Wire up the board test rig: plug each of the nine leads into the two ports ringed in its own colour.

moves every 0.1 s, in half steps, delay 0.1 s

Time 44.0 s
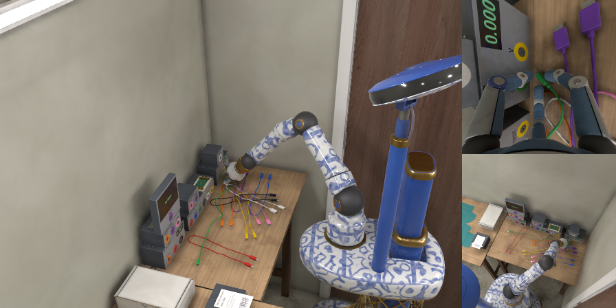C533 R486832718461572557540569440023t500481646i517510646m483510646e565730659

R500506500
hold
hold
R500504500t500502500i498500500m502500500
R500508500t500504500i496498500m504499500
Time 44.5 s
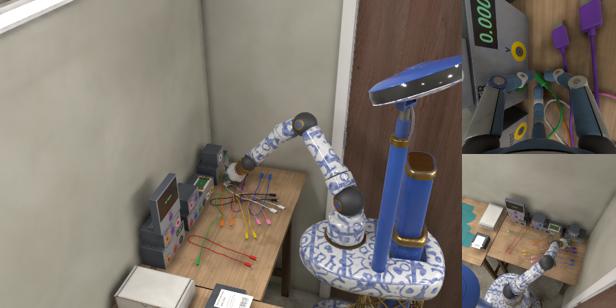C533 R486833718461572557540569440022t500481646i516509646m483509646e564732660

R500508500t500504500
Rt500504501i496499501m504500501
R501506502t500504500i496500501m504500501
R501508502t500505500i496500501m504500501
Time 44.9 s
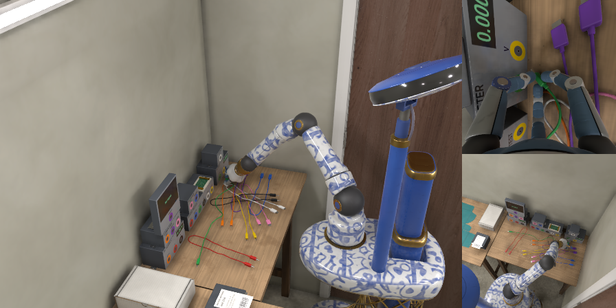C533 R486834718461572557540569440013t500486647i512505646m486506646e564732661

Rt500506499i500502500m500502500
Rt500505500
Rt500502499i496500499m505501499
Rt500507496i488495495m513496495
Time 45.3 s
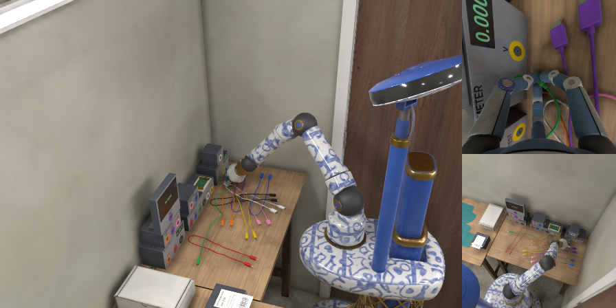C533 R486834718461572558540569440008t500491647i511504646m487505646e564732661

R500508500t500505496i489496496m511497496
Rt500506497i489496495m511497495
Rt500507497i488496494m512497495
Rt500508496i487496493m513496494
Ri486495492m514496493
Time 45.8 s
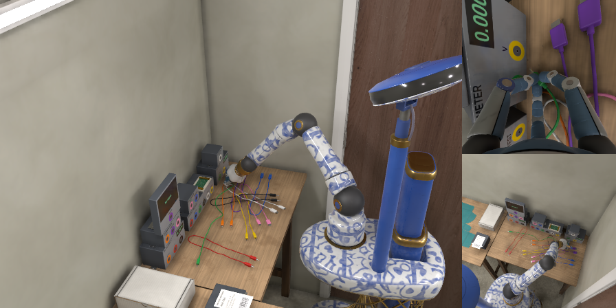C533 R486834718461572558540569440005t500491646i510503646m488503646e564732661

Rt500509495i485494492m515495492
R501504502t500510495i484494491m516495492
R500498500t500511494i483493490m517494490
R500490500i482493489m518493490
R501482497t500511494i481492489m519493489
R503474495t500510494i480492487m520492488
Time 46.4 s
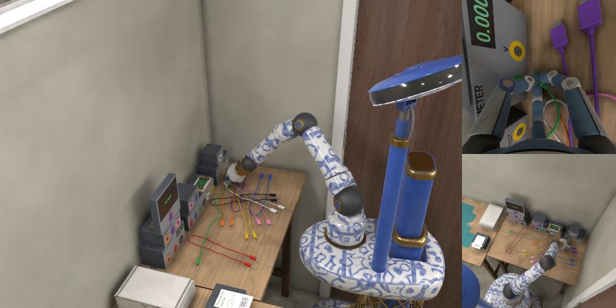C533 R486834718461572558540569440003t500493645i510502646m488503646e564732660

R505470494i479491486m521492487
R505470494t500510494
R503474495
R501482497
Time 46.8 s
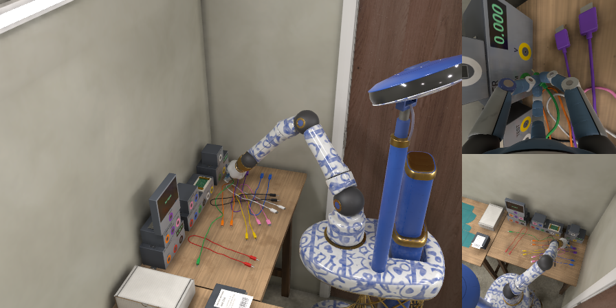C533 R487828717461572557540569440002t500495644i509503646m488503646e566728657

R501490497
hold
R500498500
hold
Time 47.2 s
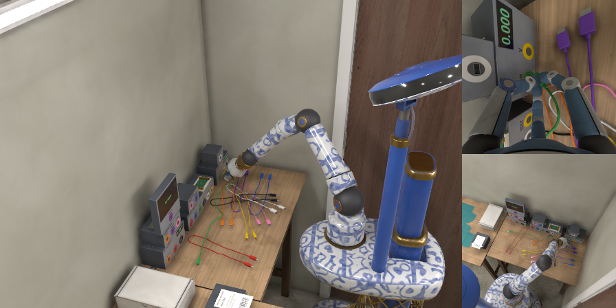C533 R487825716461572557540569440002t500495644i510503646m488503646e566726656

hold
hold
R511492496499496496500
R527484492499492492500e522478491
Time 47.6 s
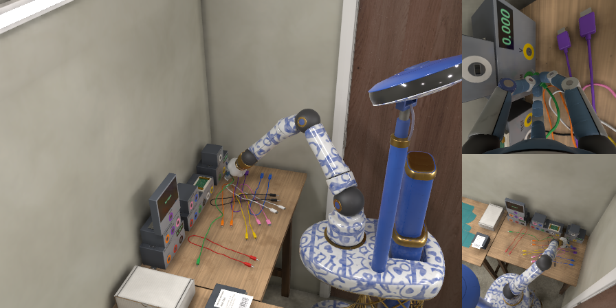C533 R487825716461572557541569440002t500495644i509503646m488503646e566726656

R550480486497486490500
R570486482491482492500
R586490479485480499500
R589496476478478505500e574466487
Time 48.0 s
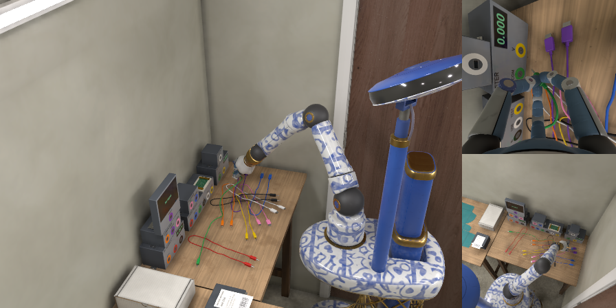C533 R498822713460577550550564442002t500496644i509503646m488503646e573719653

R562504483481474512500e601500533
R527508493490474522500e619538571
R504510501498474526500e618566582
R475510506509468522500e591586580
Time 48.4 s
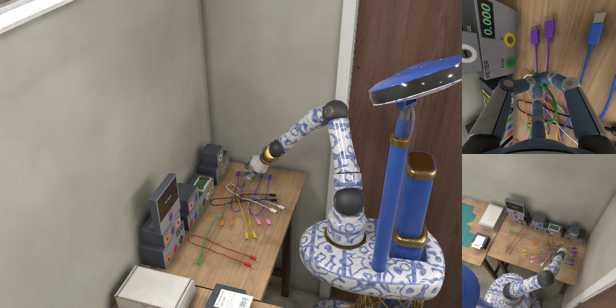C533 R508823709445576535554564445002t500496644i509503646m488503646e593719658

R448512514521462519500
R435518521523462512500
R439518519521466508500
R446518515518474503500
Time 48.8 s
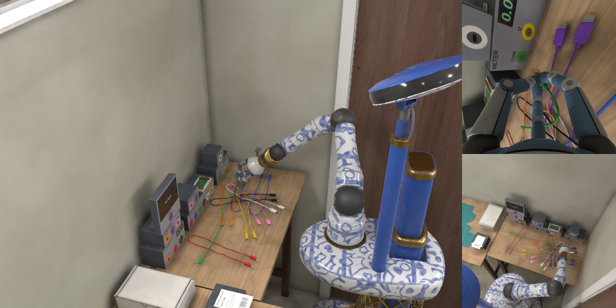C533 R498826712430566527558575468002t500496644i509503646m488503646e604735672

R456516514511484501500
R468512510504492501500
R479506507503496501500
R491504505
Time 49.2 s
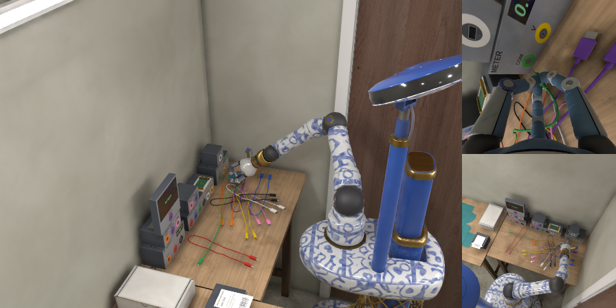C533 R489828714427564524561577480002t500496644i509503646m488503646e597741676

R496502501
R498500501
hold
hold
hold
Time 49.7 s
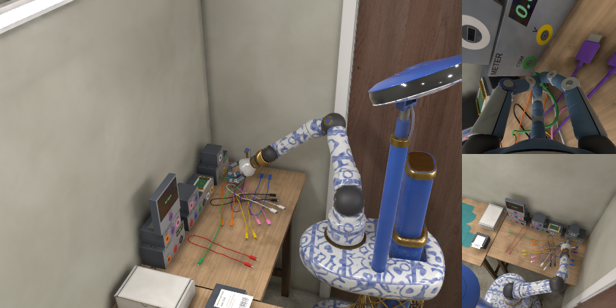C533 R488829715427564524561577481002t500496644i509503646m488503646e596742676

R495502504
R489504506500502500500
R485504507
R487502506500502500500
R490502503
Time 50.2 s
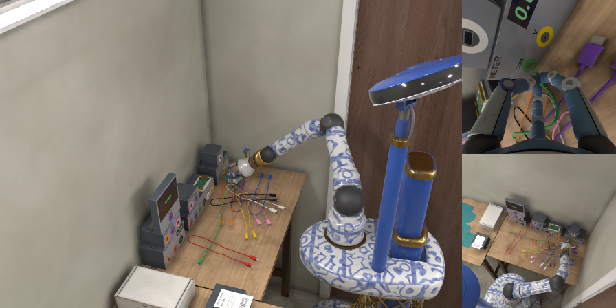C533 R487830716427564524560577480002t500496644i509503646m488503646e594743676

R496502501
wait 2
Rt500508495m522492486
R498500501
R494500502
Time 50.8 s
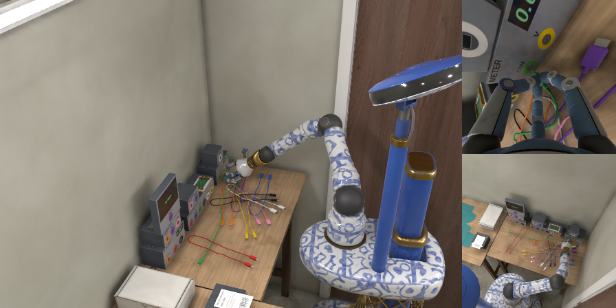C533 R485830716427564525560577480002t500496644i510503646m488503646e593743677

R492500502
R490500503
R490498503
R490498503
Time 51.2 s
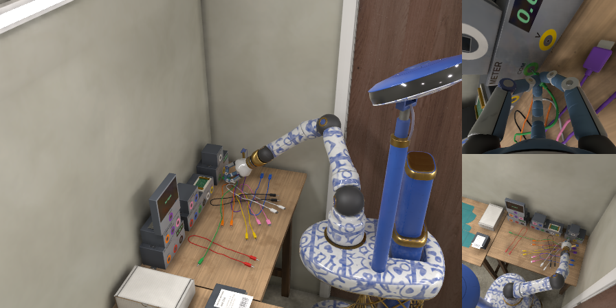C533 R484830717427564525560577480002t500496643i510503646m488503646e591743676

R490500503
hold
hold
Rt500507496i478492486m521491487
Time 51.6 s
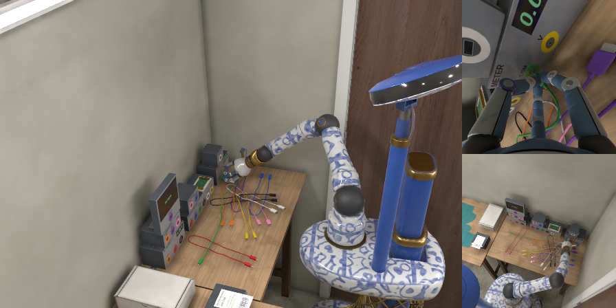C533 R483830717427564525560577480001t500496643i510503646m489504646e590743676

hold
hold
R492502502
R490502503
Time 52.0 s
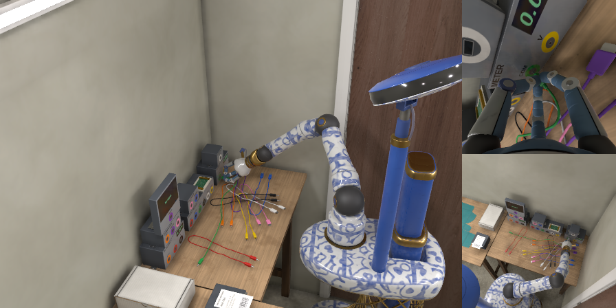C533 R483830717427564525560577480001t500496643i510503646m489504646e589743676

R490502501
R492502502
hold
hold
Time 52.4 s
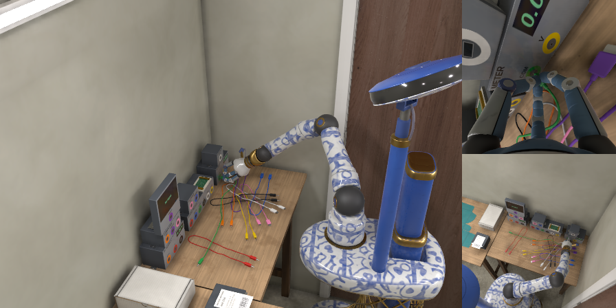C533 R482830718427564525560577480001t500496643i509503646m489504646e588743676

hold
R492502501
R488502502
R486502502
R484502503
R484502503t500505497i478491485m521490486
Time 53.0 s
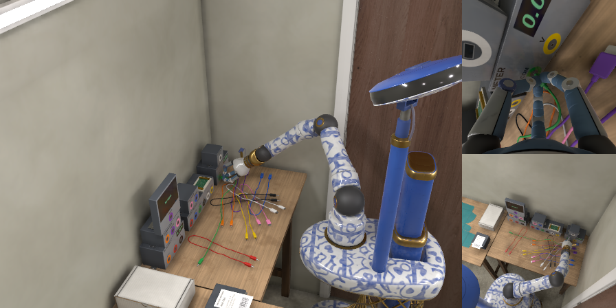C533 R482830718427564525560577480001t500497643i509504646m489505646e588743676

R483502505
R485504505
Rt500503499
hold
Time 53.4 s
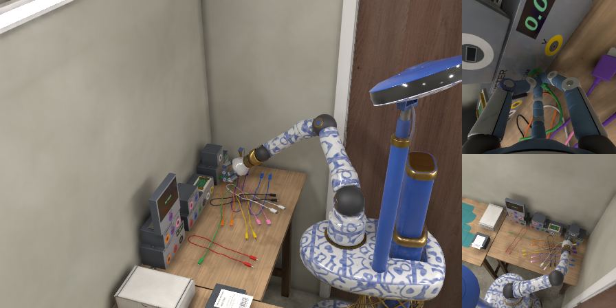C533 R481829718427564525560577480000t500498641i509503646m488504645e586743675

hold
R492504501t500511494i468485474m532484475
R496504499t500512492i470486476m530485477
R497504499t500504498i489495494m511495494
R497504499t500500499i500501500m500501500
R497504499t500498500i501501500m499501500
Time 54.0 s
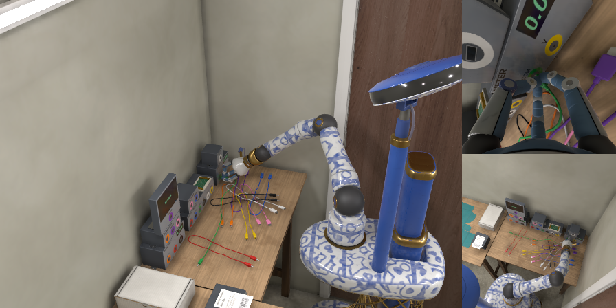C533 R481829718427564525560577480000t500498642i509503646m488504645e587743676

R499506498t500497500i501501500m499501500
R507508496502500506500i501502500m498501500
R513508494504500513500t500492502i504504500m496503500
R519506494506500519500t500489503i504505500m496504500
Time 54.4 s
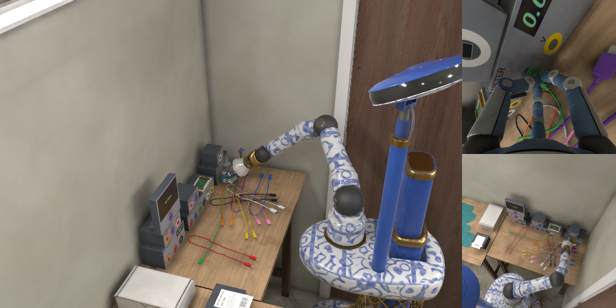C533 R481830717426563525559578480005t500495642i512504646m486505646e590745677

R519504494507500521500t500487504i504505500m499503501
R520502496507500521500t500490503i502502500
R520502496507500521500t500498502i498499501m502501501
R519504494507500521500t500502499i496498498m504499498
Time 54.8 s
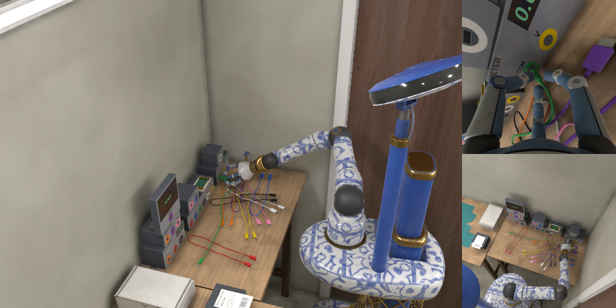C533 R485831716419551528549586484021t500482646i516509646m483509647e607764684

R517504495507500521500t500515493i483490490m517491490
R511502496t500502499i498499499m502499499
R504500499502500506500t500511495i486492492m514492492
R502500499t500494504i505504504m496504504
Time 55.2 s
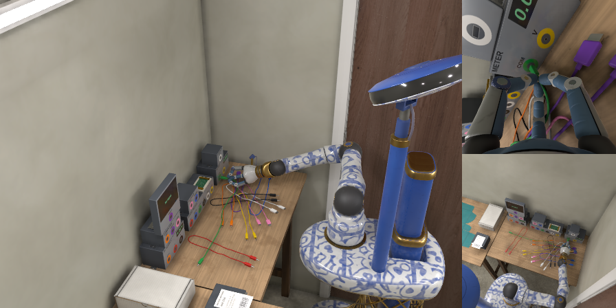C533 R488832715413540530538592488003t500490643i508503642m491504643e618782684

Rt500502500i496498499m505498499
R500500500t500511494i484492489m517492489
Rt500501502i500501502m500501502
Rt500499503i505504503m496504503
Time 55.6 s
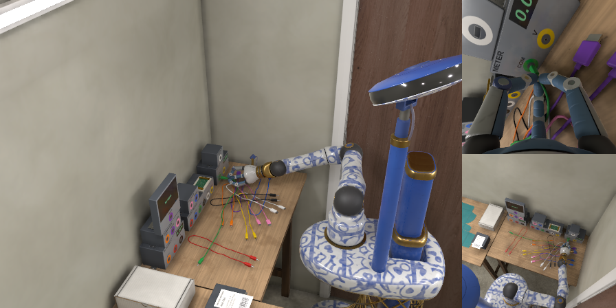C533 R488832715413539530537592488001t500491643i507503643m492503644e619783683

Rt500500501i495499498m506499498
Rt500517489i476487482m524487482
Rt500529478i464480465m536479465
Rt500497502i503503502m498502502
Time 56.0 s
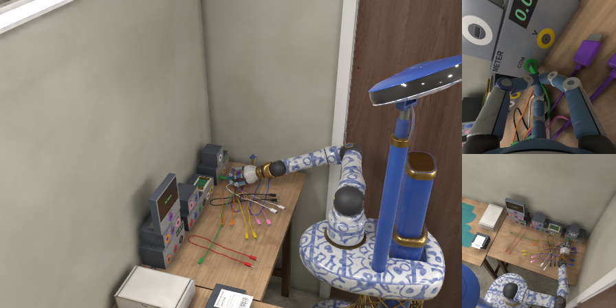C533 R488832715413539530537592488000t500493644i507502644m493503644e619783683

Rt500509495i489494493m512494492
Rt500522485i474487478m526487476
Rt500529477i466482465m535482463
Rt500528478
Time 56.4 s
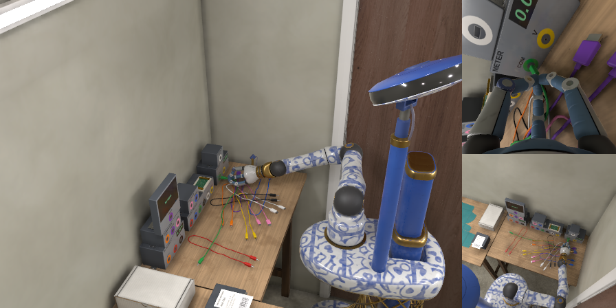C533 R488832715413539530537592488000t500494644i506502643m493502644e619783683

Ri467481466
Rm534481464
hold
R496498501
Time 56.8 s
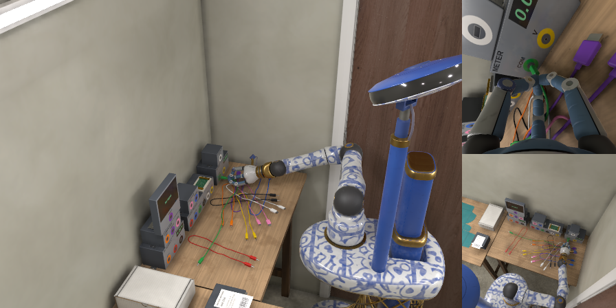C533 R488832715413539530537592488000t500494644i506502643m494502644e619783683

R494496502
R492496502
R489498504
R485500505
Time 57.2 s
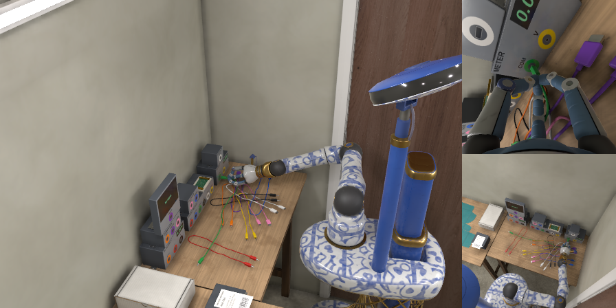C533 R488831715413539530537592488000t500494644i506502643m494502644e618782684

R481500506
R479500507i467482467
R477498507
R475498508m534482465
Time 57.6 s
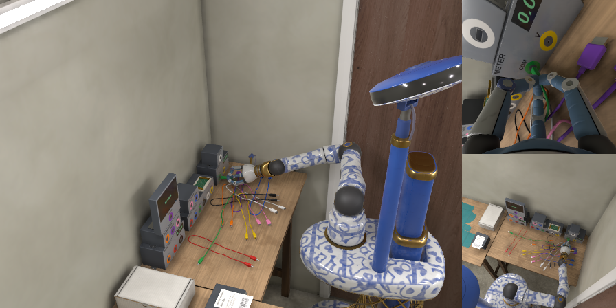C533 R487831716413539530537592488000t500495644i506503642m494502643e617782684

R473500507
R475502506i467481468
R479502507
hold
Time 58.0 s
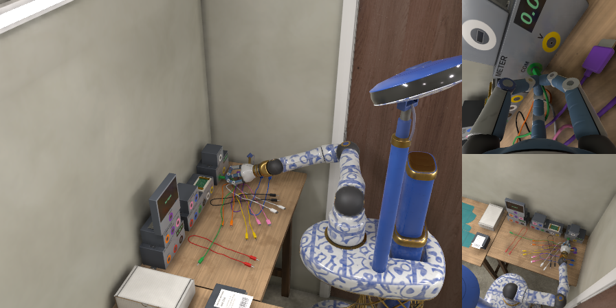C533 R485830716413539530537592488000t500495643i506503642m494503643e615781684

hold
R489500504t500526479i467481469m534482466
R492500502t500518487i475486480m526486478
R492502502t500502497i492496496m508496494
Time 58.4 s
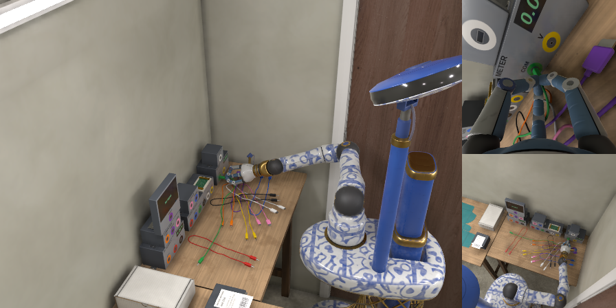C533 R485830716413539530537592488000t500495643i506503642m494502643e615781684

R493502504t500490503i506504504m494505503
R495500504t500488503i509506505m492507503
R496496501t500489504i512506506m491507504
R502486499t500495502i514505507m493506503
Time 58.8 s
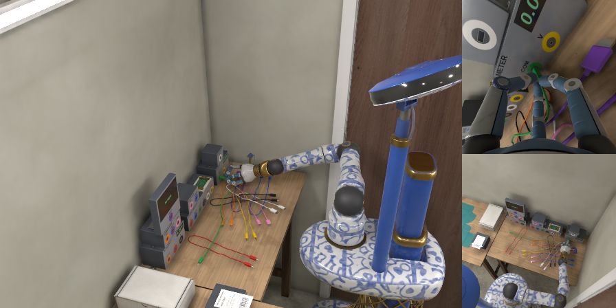C533 R485830716413539530537592488005t500487645i505506642m489505645e616781684

R511474494t500497500i508503502m495503501
R522464485499498498500i502501500m498501500
R523466472498494492500m500500499
R516472457495480477500
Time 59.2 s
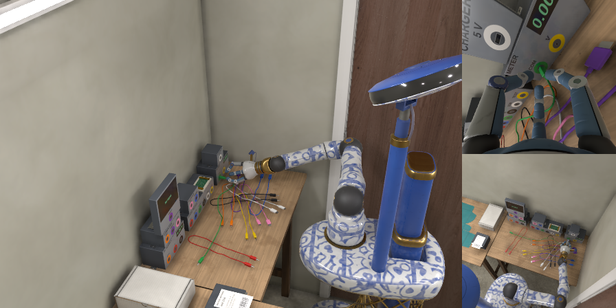C533 R488825714413540529538592488024t500481646i518510647m483510647e618777684

R506478448490468463500
R498476442492462456500i499499499
R493474439494460456500
R488474435499458456500
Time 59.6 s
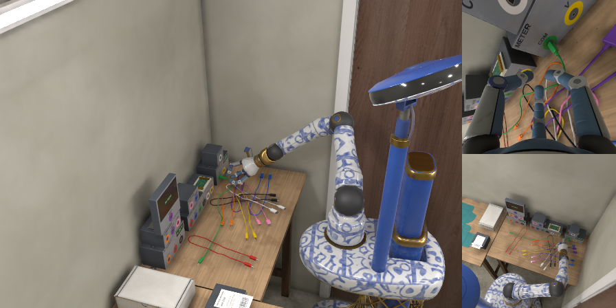C533 R489821702422561508561579495023t500481646i517510647m483510647e604740675

R485478427503456457500e378420407
R487484426506454460500
R491488425507452464500
R490488423507448470500
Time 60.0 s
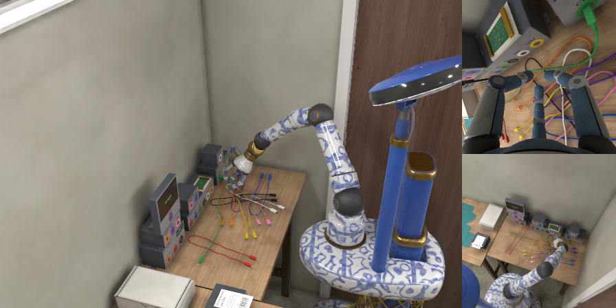C533 R487818687442581488579559518022t500481646i517509646m483510647e579721657

R494490420509444476500
R497492423506442486500
R502494426503442495500
R504494434497442503500
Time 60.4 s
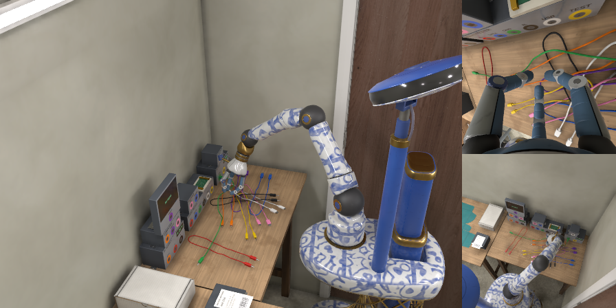C533 R487816671462589474572546551022t500481646i517509646m483510647e570719650

R506496439490442507500
R510498451485444511500
R514500460479446513500
R518502469475448512500e498552553
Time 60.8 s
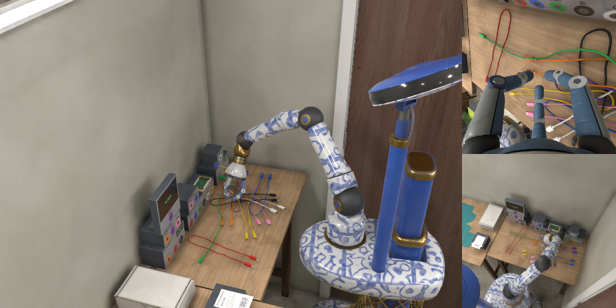C533 R488815658472584454544554572022t500481646i517509646m483510647e569722654

R518506477472450511500
R518512484473456508500
R514518485477462505500
R510526484482472502500
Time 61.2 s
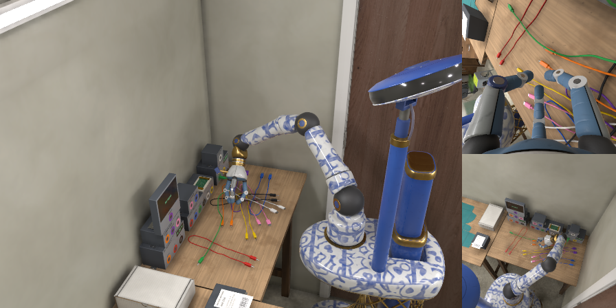C533 R493817653486572432514569571022t500481646i517509646m483510647e567733663

R506532486488480502500
R505528488
R501520491
R501510496
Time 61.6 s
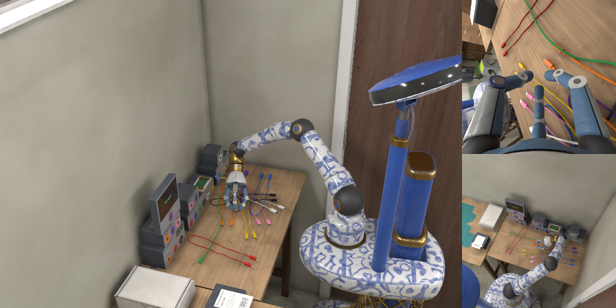C533 R494822650494567426505574567022t500481646i517509646m483510647e563742667

R499504498499500498500
hold
R500500500500500500500
hold
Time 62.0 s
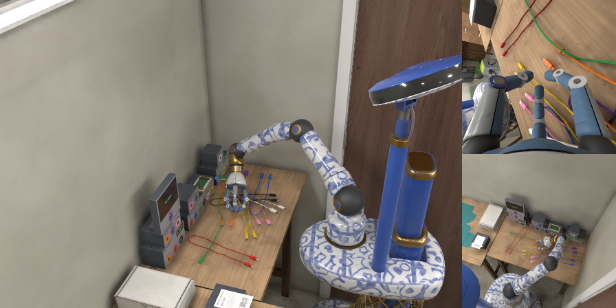C533 R494823650494567426506575566022t500481646i517509646m483510647e563743667

hold
R491514486508500499500
R481528473518500498500
R476534464523500499500
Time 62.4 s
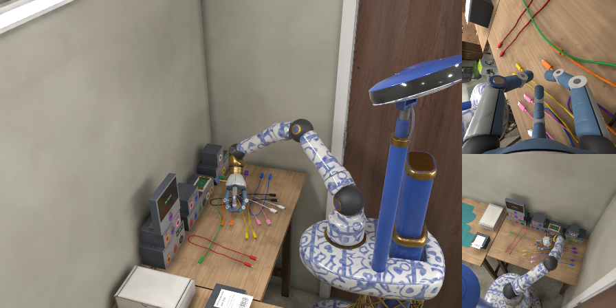C533 R493825648494569428506572569022t500481646i517509646m483510647e562742667

R479532467521500500500
R488528476515500500500
R496522487
R501518496
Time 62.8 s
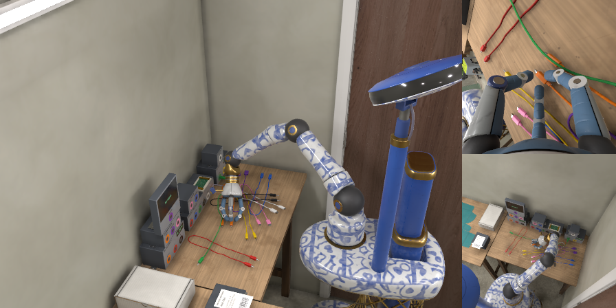C533 R489832642495578437506563577022t500481646i517509646m483510647e557739662

R499514498
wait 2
Ri501502501
Ri501503501m499503501
Rt500502500i499501501m501502501
R499506498t500504500i497500501m503500501
